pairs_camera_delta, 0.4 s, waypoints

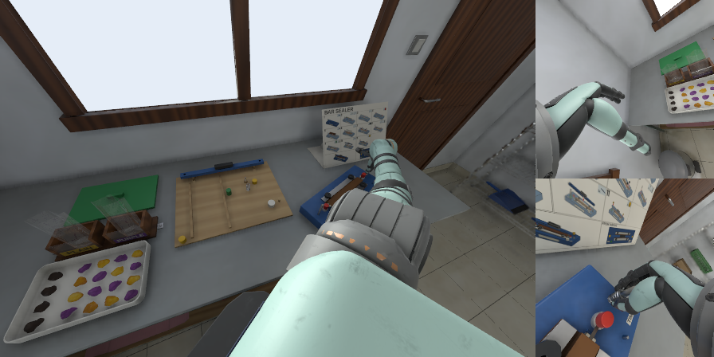R 487 -40 862, -9 69 72, 74 -44 50, 10, tips 13 25 104, 21 48 106, 5 49 105. L -496 140 -19, -4 69 72, 79 47 -40, 81, tips 13 10 103, 18 -89 104, 3 -90 105. Base. Head -52 44. Camera 1449, 4 -69 -72

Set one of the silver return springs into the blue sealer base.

R: position x=+0 y=-1 z=-1 grip=+1 thumb thumb_x=+0 thumb_y=-1 thumb_z=+0 index index_x=-1 index_y=+1 index_z=+0 middle middle_x=+0 middle_y=+1 middle_z=+0 | L: position x=+0 y=+0 z=+0 rotation rx=+0.0 ry=+0.1 rz=-0.2 | base forward=+0 left=+0 turn_left=+0.0
